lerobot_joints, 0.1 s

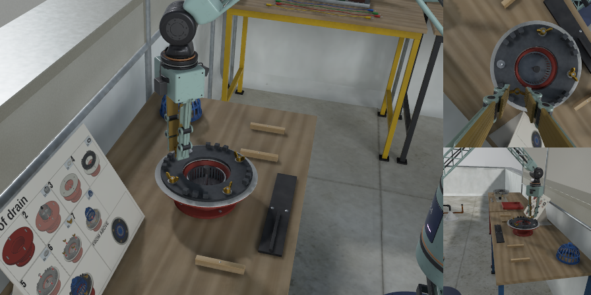R joints -11 41 91 1 48 -35, 857 162 164, 0 2 -100, -71 71 1, 38. Torso joints 146. Base. Camera 517 1266 931, 16 -82 -55, -97 -23 5
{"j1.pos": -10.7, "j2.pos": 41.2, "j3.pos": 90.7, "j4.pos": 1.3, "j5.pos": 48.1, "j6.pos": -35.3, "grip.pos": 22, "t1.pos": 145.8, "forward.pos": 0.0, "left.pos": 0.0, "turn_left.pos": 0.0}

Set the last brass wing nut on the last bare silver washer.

{"j1.pos": -7.5, "j2.pos": 41.5, "j3.pos": 91.5, "j4.pos": -0.1, "j5.pos": 47.3, "j6.pos": -34.8, "grip.pos": 17, "t1.pos": 145.8, "forward.pos": 0.1, "left.pos": 0.0, "turn_left.pos": 0.0}
